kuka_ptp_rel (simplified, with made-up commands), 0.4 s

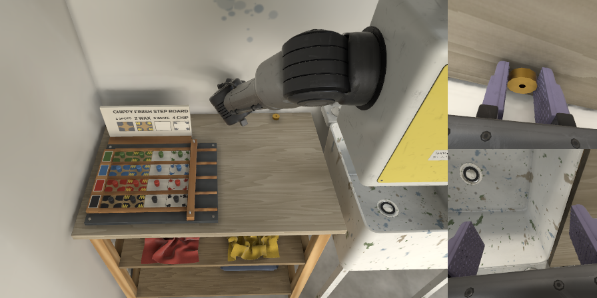R joints -18 23 -20 140 23 -109 22, 222 -185 1028, -2 14 -99, -24 96 13, 94. L joints 39 22 -51 38 45 -51 22, 596 334 838, 20 3 -98, -17 98 0, 30. Torso joints 582. Base. Camera -408 394 1743, 67 -2 -74, -2 -100 0

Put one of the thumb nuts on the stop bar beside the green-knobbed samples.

R: PTP_REL {A1 0.00, A2 -0.06, A3 -0.09, A4 -0.02, A5 -0.07, A6 0.02, A7 0.03}
L: PTP_REL {A1 -0.85, A2 1.88, A3 -0.05, A4 4.71, A5 -0.76, A6 -2.13, A7 2.27}
L: GRIP(16.0)
